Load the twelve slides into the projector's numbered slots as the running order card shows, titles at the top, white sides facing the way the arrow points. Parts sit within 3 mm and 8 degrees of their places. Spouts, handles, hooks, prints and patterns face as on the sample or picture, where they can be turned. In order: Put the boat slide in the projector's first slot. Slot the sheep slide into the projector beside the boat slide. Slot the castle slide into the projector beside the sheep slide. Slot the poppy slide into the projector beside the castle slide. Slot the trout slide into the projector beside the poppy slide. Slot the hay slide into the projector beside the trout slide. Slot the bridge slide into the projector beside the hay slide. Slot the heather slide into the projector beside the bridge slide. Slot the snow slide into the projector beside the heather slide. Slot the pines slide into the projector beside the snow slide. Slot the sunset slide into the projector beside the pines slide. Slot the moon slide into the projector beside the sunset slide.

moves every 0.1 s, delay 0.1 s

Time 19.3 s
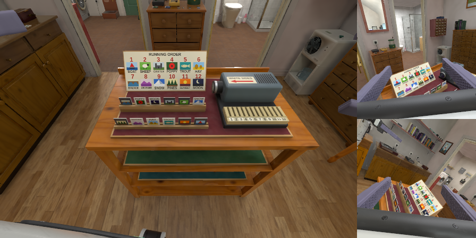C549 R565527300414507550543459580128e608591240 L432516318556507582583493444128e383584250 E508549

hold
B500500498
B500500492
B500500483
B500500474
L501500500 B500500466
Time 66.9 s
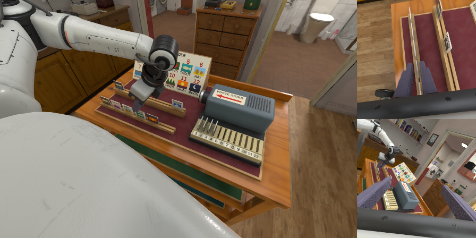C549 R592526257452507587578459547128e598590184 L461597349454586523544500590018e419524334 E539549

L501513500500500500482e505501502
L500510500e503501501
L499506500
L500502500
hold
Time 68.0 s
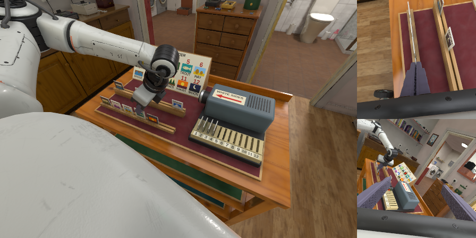C549 R592526257452507587578459547128e598590184 L462598349454586523544500590001e420523334 E539549

L501462500500508500500
L503464500500513500500
L508471498500517500500
L517481495500519501500
L527490492500520501500e516485504
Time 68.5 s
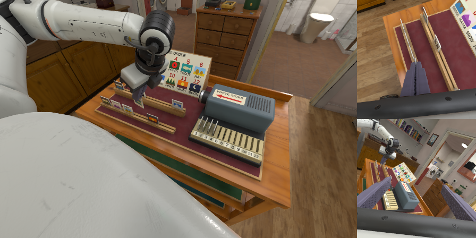C549 R592526257452507587578459547128e598590184 L466581348462586534566500575001e417519332 E539549

L536496489500520500500e525485507
L541499487500519500500e531486509
L544501486500519500500e537479506
L545501486500519500500e537480504
L544500486500519499500e535485502
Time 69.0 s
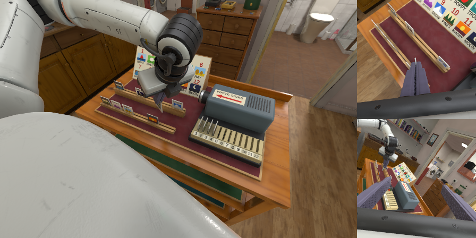C549 R592527257452507587578459547128e598590184 L488580341476585547589500546001e435509336 E539549

L544500486499519499500
L544500486499519499500
L545500486500520500500
L545500486500520500500
L544500486499519499500e528496496
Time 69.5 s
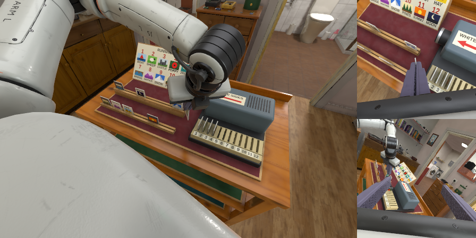C549 R592527257452507587578459547128e598591184 L512581334494585552599501511001e454505336 E539549

L543500486500519499500e525496496
L542500487500520499500e523498496
L537502488500520499500
L530504491500519499500e509509502
L520511494500518499500e501515505
